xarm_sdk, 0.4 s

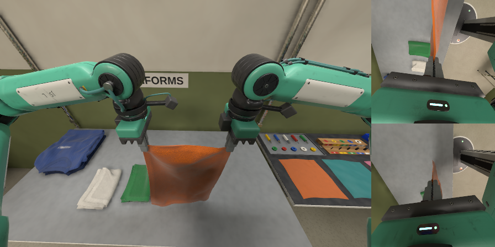R 380 -127 1268, -1 0 -100, -100 0 1, 3. L 381 128 1268, 0 0 -100, -100 1 0, 3. Base. Head 0 40. Camera 140 7 1561, 76 0 -64, 0 -100 0
right.set_servo_cartesian([380.2, -126.7, 1267.9, 179.7, 0.1, -90.1])
right.set_gripper_position(20)
left.set_servo_cartesian([380.5, 128.3, 1267.6, 180.0, -0.2, -90.4])
left.set_gripper_position(23)
base.move(0.0, 0.0, 0.0)
head.move(0.0, 39.9)

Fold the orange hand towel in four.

right.set_servo_cartesian([380.9, -131.9, 1267.3, 179.7, 0.4, -90.0])
right.set_gripper_position(0)
left.set_servo_cartesian([381.4, 123.2, 1268.0, 180.1, 0.1, -90.4])
left.set_gripper_position(0)
base.move(-2.1, 11.1, -0.1)
